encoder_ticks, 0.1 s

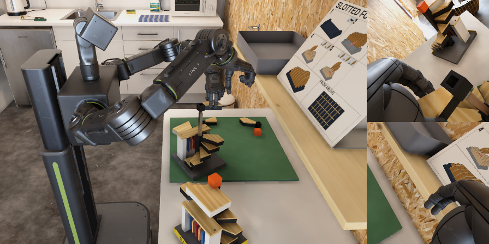R joints 132 49 -97 87 104 -72 17, 551 -202 1180, 13 6 -99, 90 42 14, 60, tips 12 3 104, 19 76 105, 5 75 105, -8 33 55, -18 33 50. L joints 105 23 -83 87 113 -68 -15, 496 -39 1032, -1 0 -100, -16 99 0, 27, tips 12 -17 105, 19 -55 105, 5 -58 106, -9 -36 47, -18 -35 43. Torso joints 596. Base. Camera 318 -1010 1561, 6 85 -53, 100 -7 1
3552,2602,947,3042,3236,1225,2246,60,12,3,104,19,76,105,5,75,105,-8,33,55,-18,33,50,3244,2315,1103,3043,3334,1278,1876,27,12,-17,105,19,-55,105,5,-58,106,-9,-36,47,-18,-35,43,596,0,0,2048

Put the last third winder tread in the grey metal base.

3552,2602,946,3042,3235,1225,2246,60,13,2,104,19,76,105,5,75,105,-8,34,55,-18,33,50,3237,2326,1098,3062,3322,1294,1891,12,14,-39,98,18,-44,102,5,-46,101,-9,-36,47,-18,-35,43,596,0,0,2048
